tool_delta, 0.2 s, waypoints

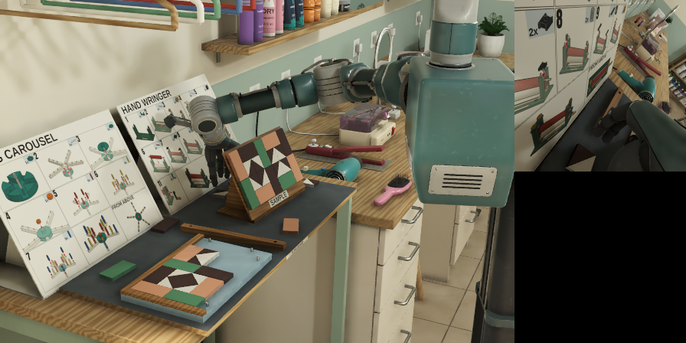R -91 665 1786, 5 100 -1, 32 -1 95, 47, tips 15 16 125, 24 77 125, 6 78 126, -10 40 66, -22 40 59. Base. Camera 1609, 0 34 94, 100 -1 0

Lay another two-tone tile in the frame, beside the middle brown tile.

R499500516500500500500t500499499i500500500r500500500l500500500 B500500500
